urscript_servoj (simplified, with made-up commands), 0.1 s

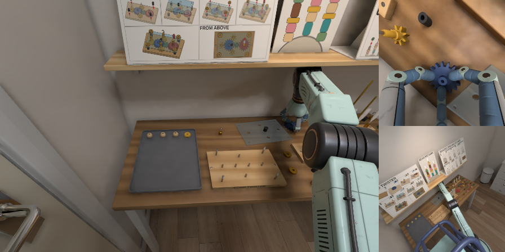R joints 22 48 34 -8 77 -120, 647 -309 15, 4 -26 -96, -16 95 -27, 30, tips 0 -23 133, 20 11 133, -20 11 132. Torso joints 28. Base. Head -3 42. Camera 104 206 518, 74 -4 -67, -5 -100 0
servoj([0.3872, 0.8463, 0.5948, -0.1435, 1.3374, -2.0860])
rq_move(201)
set_thumb([0.000, -0.023, 0.133])
set_index([0.020, 0.011, 0.133])
set_middle([-0.020, 0.011, 0.132])
set_torso([0.028])
set_base([0.000, 0.000, 0.0000])
set_head([-0.0510, 0.7329])

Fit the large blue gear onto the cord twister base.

servoj([0.3864, 0.8478, 0.5949, -0.1458, 1.3368, -2.0845])
rq_move(212)
set_thumb([0.000, -0.018, 0.133])
set_index([0.015, 0.010, 0.132])
set_middle([-0.015, 0.010, 0.132])
